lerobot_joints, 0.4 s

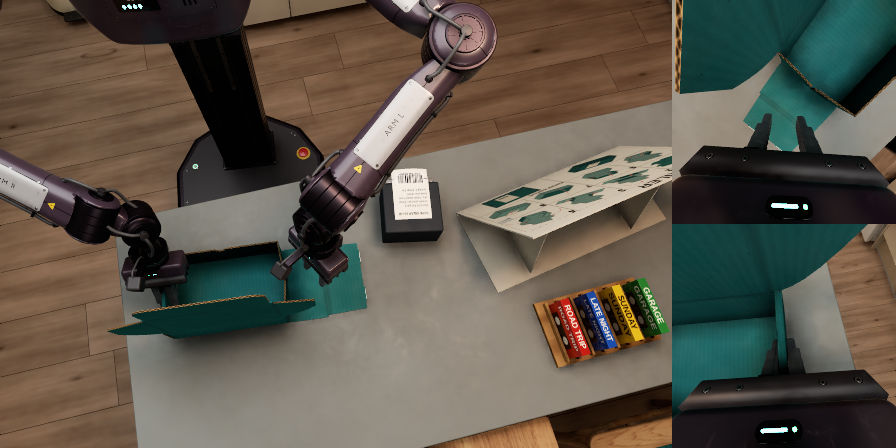R joints 50 40 -87 97 -33 -53 115, 516 -116 40, 55 0 -84, 1 -100 0, 9. L joints 75 45 -95 96 -66 -16 80, 505 184 110, 16 -8 -98, -83 -55 -9, 35. Torso joints 821. Base. Camera 741 189 1075, -32 4 -95, 13 99 0
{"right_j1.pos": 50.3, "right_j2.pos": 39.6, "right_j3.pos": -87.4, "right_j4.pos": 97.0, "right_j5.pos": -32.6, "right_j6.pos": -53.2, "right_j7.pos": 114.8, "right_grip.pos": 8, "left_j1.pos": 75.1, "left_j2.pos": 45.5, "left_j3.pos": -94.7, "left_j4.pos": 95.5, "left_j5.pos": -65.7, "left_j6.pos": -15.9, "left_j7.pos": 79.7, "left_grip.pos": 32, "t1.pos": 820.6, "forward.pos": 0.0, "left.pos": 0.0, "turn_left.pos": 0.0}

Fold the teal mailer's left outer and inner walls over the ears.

{"right_j1.pos": 50.3, "right_j2.pos": 39.3, "right_j3.pos": -88.6, "right_j4.pos": 95.7, "right_j5.pos": -30.7, "right_j6.pos": -52.5, "right_j7.pos": 113.9, "right_grip.pos": 5, "left_j1.pos": 72.8, "left_j2.pos": 52.7, "left_j3.pos": -94.1, "left_j4.pos": 99.3, "left_j5.pos": -59.5, "left_j6.pos": -19.9, "left_j7.pos": 90.4, "left_grip.pos": 21, "t1.pos": 820.6, "forward.pos": 0.0, "left.pos": 0.0, "turn_left.pos": 0.0}
